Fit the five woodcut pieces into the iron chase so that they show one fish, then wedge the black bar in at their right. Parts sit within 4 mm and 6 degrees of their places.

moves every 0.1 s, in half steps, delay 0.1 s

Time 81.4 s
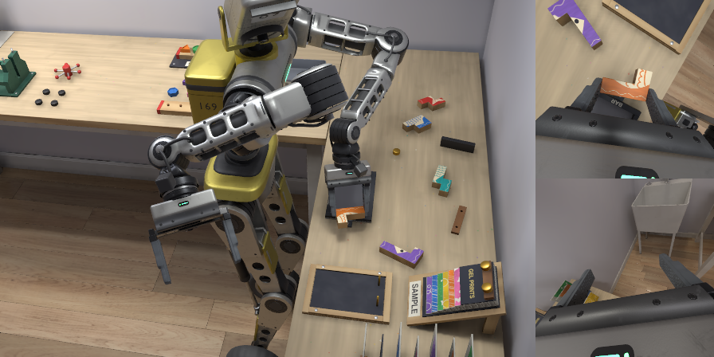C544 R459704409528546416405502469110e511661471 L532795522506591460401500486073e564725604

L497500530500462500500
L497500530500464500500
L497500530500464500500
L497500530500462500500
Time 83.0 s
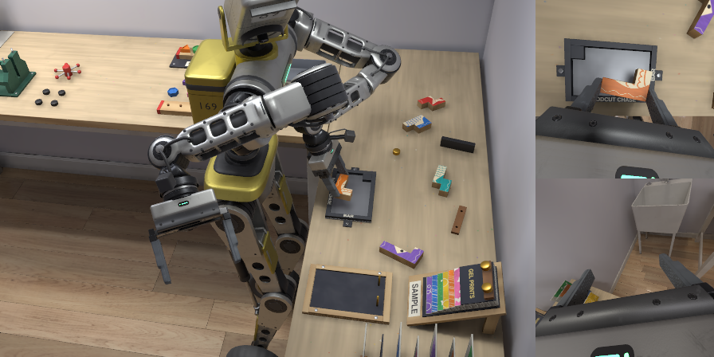C544 R459704409528546416405502469110e511661471 L529797549539591486468499405073e560739605

L498524513500484500500e499496487
L499522505500492500500e497496488
L500516500e499498494
hold
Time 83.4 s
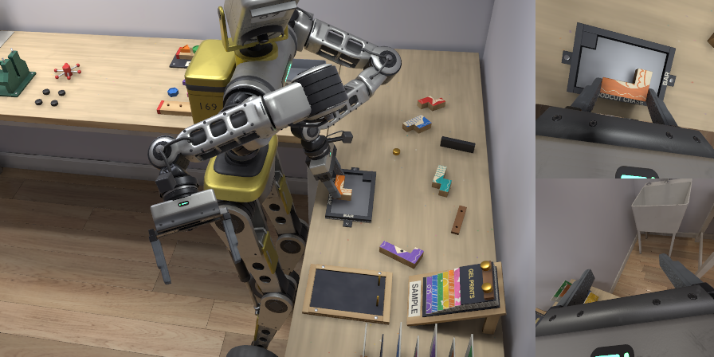C544 R459704409528546416405502469110e511661471 L528802552540591492481500402073e560738603

L500502500
hold
hold
L499500503
L499502505
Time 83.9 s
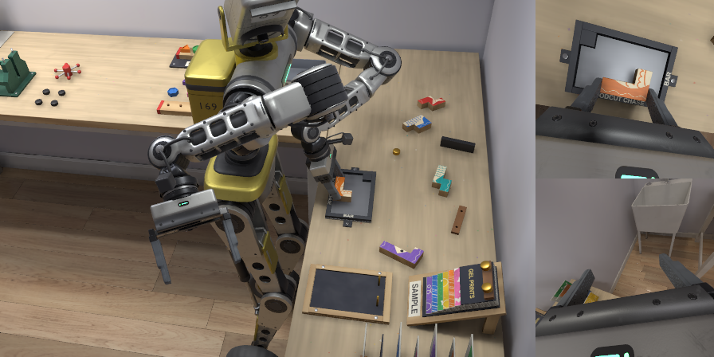C544 R459704409528546416405502469110e511661471 L528803552540591492481500402073e560738603

L499504505501500497500
L499508503
L500510500
L500510500
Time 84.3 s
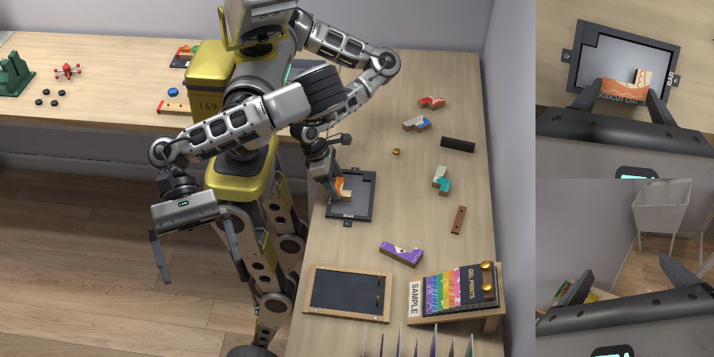C544 R459704409528546416405502469110e511661471 L528804553541591492481500402073e560739603

L500508500
L497508499
L497508499
L498508501
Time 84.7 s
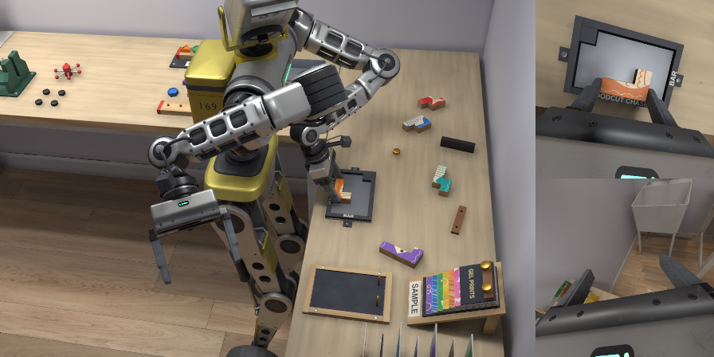C544 R459704409528546416405502469110e511661471 L528806553541591493481500402073e559740603

L500506500
hold
hold
hold
L500500500500500500510
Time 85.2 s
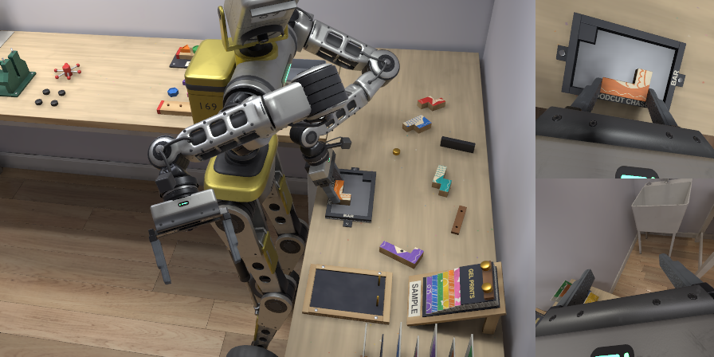C544 R459704409528546416405502469110e511661471 L528807553541591492481500402073e559741603

L500500500500500500509
hold
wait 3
L500496500
L500490500
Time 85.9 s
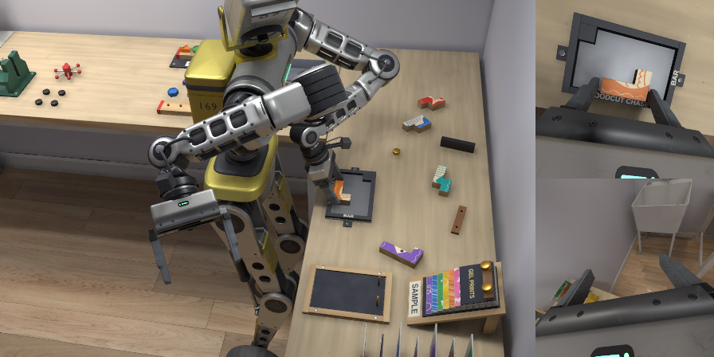C544 R459704409528546416405502469110e511661471 L528807553541591492481500402082e559741603

L500482500
L501476502500498500500
L510470501500494500500
L522468501500488500497
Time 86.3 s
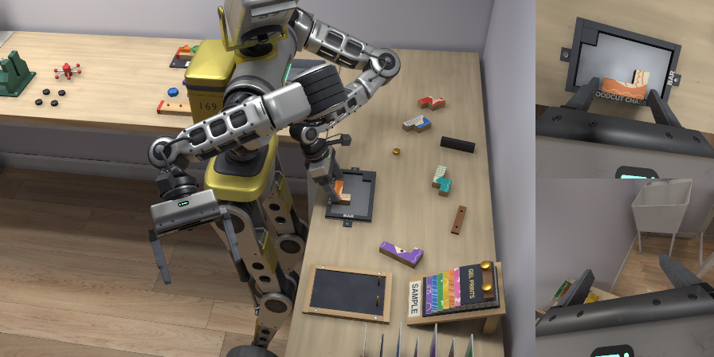C544 R459704409528546416405502469110e511661471 L528803553541591493482500402082e560739603

L543472502499478498500
L564480501500470496500e512478521
L575486501500466496500
L577490500500462496496
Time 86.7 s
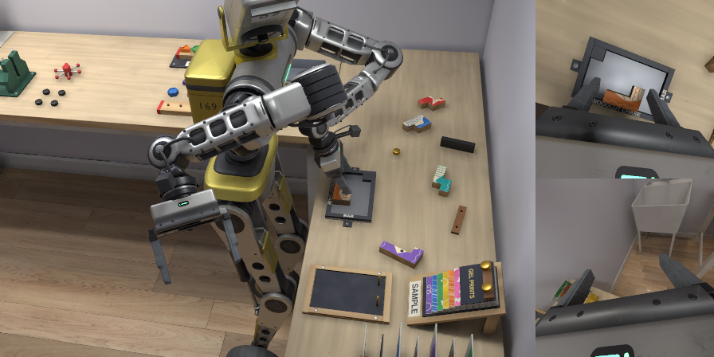C544 R459704409528546416405502469110e511661471 L536798554542591499496500400079e562736606

L575494501501460497500
L572498503501462497500
L570498504501462495500
L569498503501462495497
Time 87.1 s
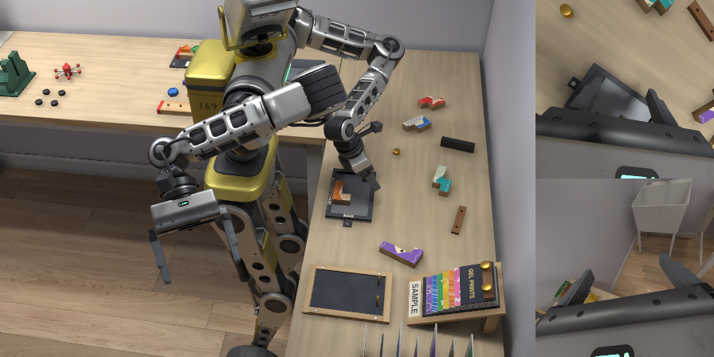C544 R459705409528546416405502469110e511661471 L552796554543590511525500403075e563734610

L567498502502462496500
L567500502502462496500
L567500502502462496500
L567500502501462495500
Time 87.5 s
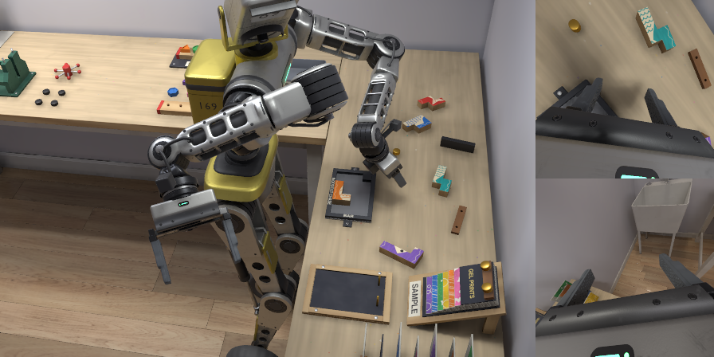C544 R459704409528546416405502469110e511661471 L567796555541588525551501414072e563734610

L568500504502462496500
L569500503502462496500
L573500501502462496500
L574502500502462496500
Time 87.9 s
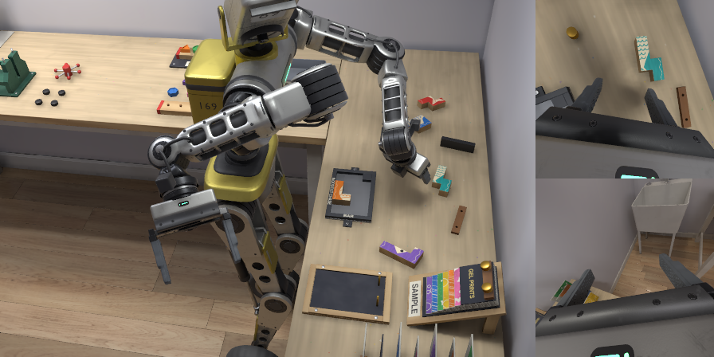C544 R459704409528546416405502469110e511661471 L582796556534586537573501432072e562734606

L568502501501466497500
L561502501501472497500
L547506500501480497500
L529506499502488499500
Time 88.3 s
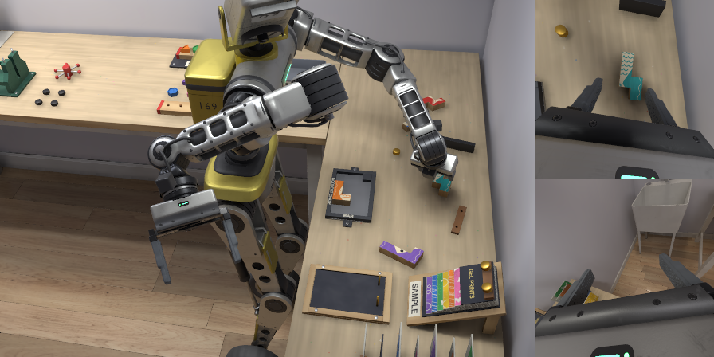C544 R459704409528546416405502469110e511661471 L596797556524585546588500453072e561733598

L514504501502494499500
L507502500
hold
hold
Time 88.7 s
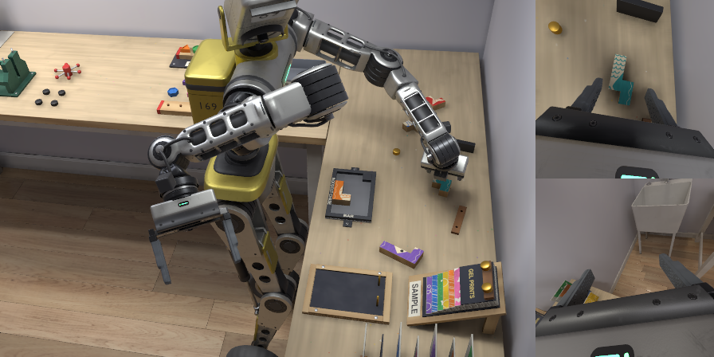C544 R459704409528546416405502469110e511661471 L600797557522585549591500459072e559733593

hold
L500512507
L501524513
L502528515
L502524511
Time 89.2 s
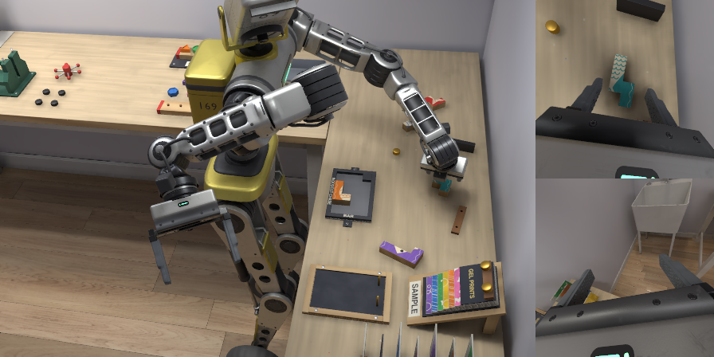C544 R459704409528546416405502469110e511661471 L601800558522585548591500459072e559734594

L500522504
L499522503
L500522500
L500520500
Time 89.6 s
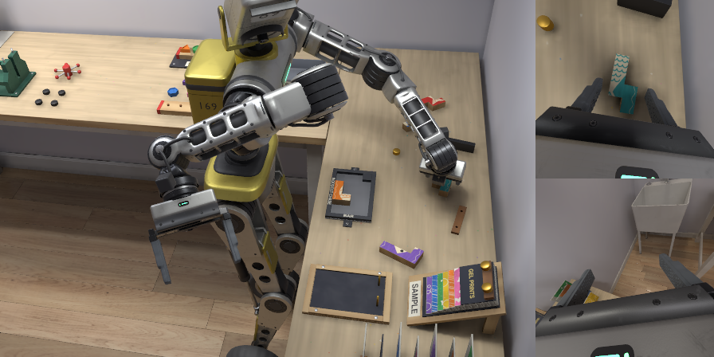C544 R459704409528546416405502469110e511661471 L601805559522585549591500459072e558737594

hold
L500504500
hold
hold
L500500500500500500460
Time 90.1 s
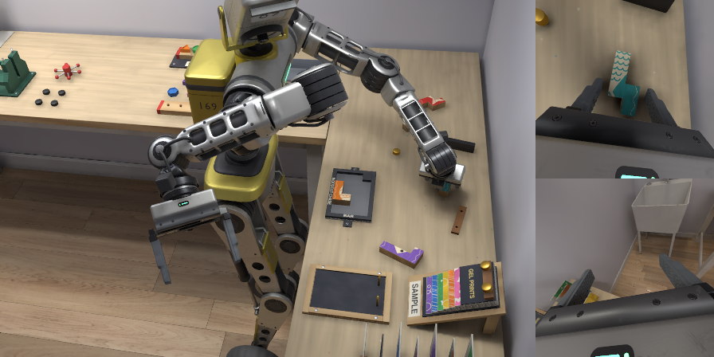C544 R459704409528546416405502469110e511661471 L601808559522585548591500459072e557738593

L500500500500500500460
L500500500500500500460
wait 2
L500498500500500500460
L500498500500500500490
L500500500500500500490
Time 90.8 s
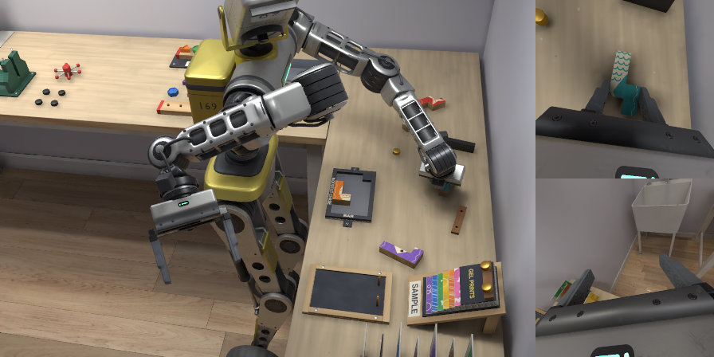C544 R459704409528546416405502469110e511661471 L601808559522585548591500458048e557738593

L500500500500500500490
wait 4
L500482500
L500466500500502500500
L496460500500514500500
L491466501500526500500
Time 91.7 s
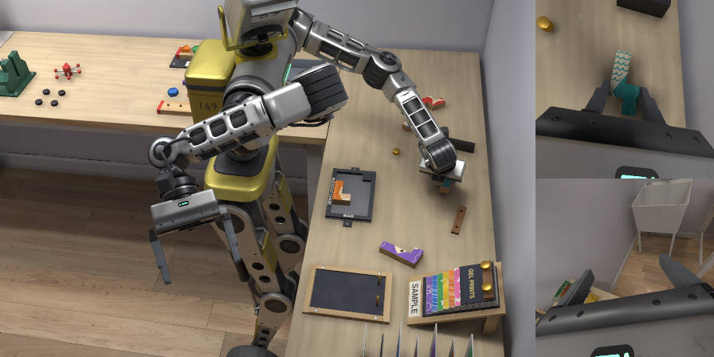C544 R459704409528546416405502469110e511661471 L601803559523585548590500457048e559736595

L483472503500534500500
L479476503500536500500
L474482504500538500500
L473486502501538502500
